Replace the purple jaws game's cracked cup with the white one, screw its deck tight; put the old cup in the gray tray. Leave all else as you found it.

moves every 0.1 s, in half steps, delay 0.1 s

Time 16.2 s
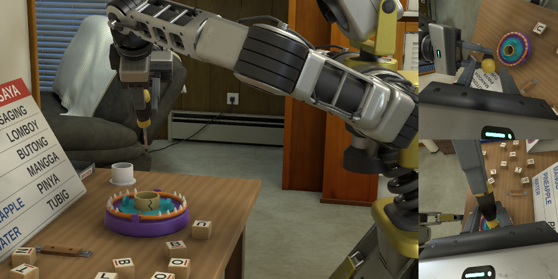C515 R468572571501571429400499498033e509553666 L468565567500574567501567426052e520534481

L499540537e487504516
L499534530
L500518516
L501506504
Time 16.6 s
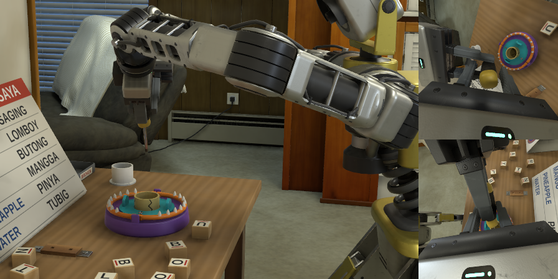C515 R468572571501571429400499498033e509553666 L468572573500575567501567425052e517536484

L500500500
L500500500500500500460
L500500500500500500460
L500500500500500500460
L500498500500500500490
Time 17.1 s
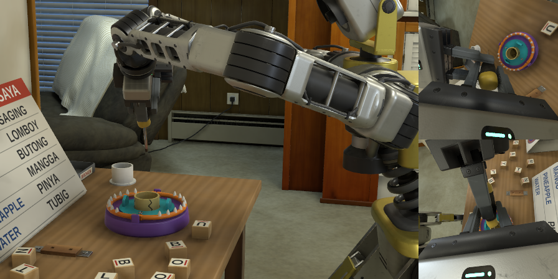C515 R468572571501571429400499498033e509553666 L468572573500575567501567425032e517536484

L500498500500500500490
L500500500500500500490
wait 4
R500500500500500500525
hold
hold
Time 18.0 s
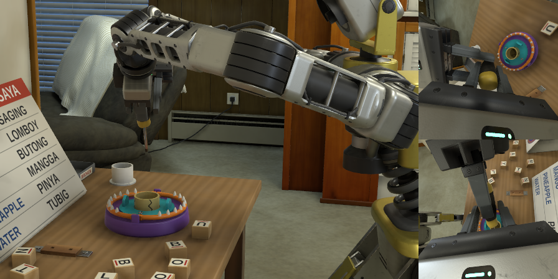C515 R468572571501571429400499498058e509553666 L468572573500575567501567425032e517536484

hold
R499490508 L500498500
R500474526
R500456547
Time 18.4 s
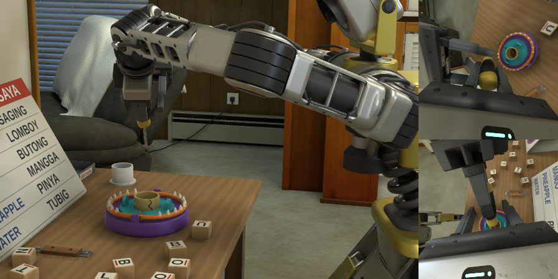C515 R468569574501571429400499498058e509552668 L468572573500575567501567425032e517536484

R500440562
R517452558505514496500e532470541
R547490541515538493500
R569520524519554492500 L502500499499508508500
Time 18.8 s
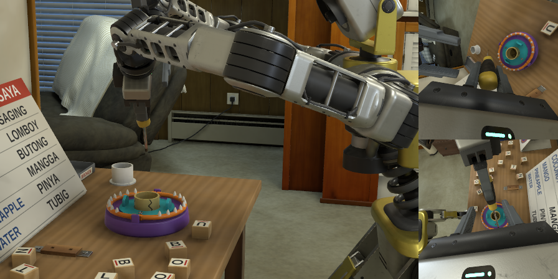C515 R472561586493574433401501512058e516546677 L468572573500575567501567425032e517535484

R575536513519560492500 L500500497495526522500
R569544508516562494487 L499498496488546536500
R559550503513564497500 L499498496483562548500
R544558497509564498500 L499500496481572555500e491494520
